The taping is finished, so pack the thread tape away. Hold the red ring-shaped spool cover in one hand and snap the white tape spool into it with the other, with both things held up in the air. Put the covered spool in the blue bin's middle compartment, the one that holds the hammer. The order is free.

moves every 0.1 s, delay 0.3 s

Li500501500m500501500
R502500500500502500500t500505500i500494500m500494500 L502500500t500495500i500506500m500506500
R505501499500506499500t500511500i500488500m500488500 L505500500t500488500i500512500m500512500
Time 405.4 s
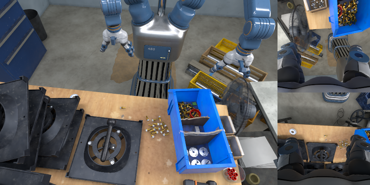C556 R475638406500600500599500488115t500428616i515570617m485570617e461560478 L604644378500600500401500512115t500572616i515429617m485429617e606568452

R511502497500512499500t500511500i500489500m500489500 L509499500t500488500i500511500m500511500
R517503495499518498500t500510499i500490499m500490499 L513499499t500489499i500511499m500511499
R523504493499525497500t500510499i500490499m500490499 L518500498t500490499i500511499m500511499
R527505492499529497500t500511500i500489500m500489500 L521500498t500494500i500502500m500502500
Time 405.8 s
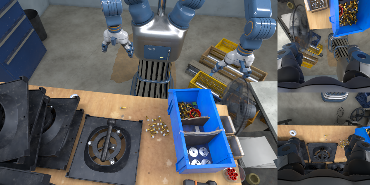C556 R477638405501600500598499481105t500435617i515562618m485562618e462560478 L605644378500600500401500512105t500565617i515438618m485438618e606568452

R528505491499531497500t500511500i500488500m500488500 L523500498t500491501i500507501m500507501
R529505492499532497500t500512500i500488500m500488500 L523500498t500498500i500503500m500503500
R529505492499532497500t500511500i500488500m500488500 L522500498t500496500
R529506491499532496500t500511500i500488500m500488500 L518499498t500484498i500513499m500513499
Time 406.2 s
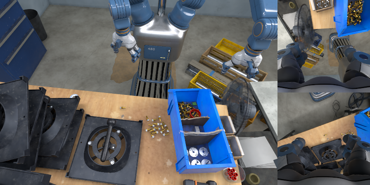C556 R487640402504600498584495446082t500447616i515551617m485551617e465561474 L613644377500600500401500512086t500555616i515446617m485446617e608570452

R529505491498532496500t500512500i500488500m500488500 L514500499t500498500i500502500m500502500
R528505492499532497500t500512500i500488500m500488500 L509500499t500491499i500508500m500508500
R528505492499533497500t500506500i500496500m500496500 L505499500t500506500i500496500m500496500
R529505491498533496500t500509497i500492498m500492498
